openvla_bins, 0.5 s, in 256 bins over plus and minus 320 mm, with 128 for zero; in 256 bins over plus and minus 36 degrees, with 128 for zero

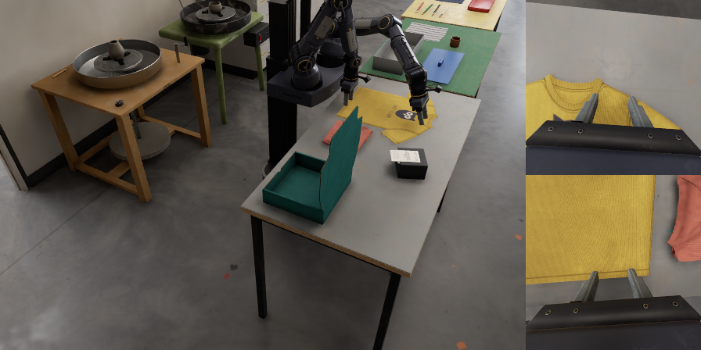R 431 -376 2220, 4 76 65, -51 57 -64, 52. L 753 -262 2063, 33 82 47, -51 57 -64, 52. Base. Camera 1221, -4 -76 -65

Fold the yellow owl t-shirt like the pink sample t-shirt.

128 134 133 128 128 128 120 128 134 133 128 128 128 120 128 128 128
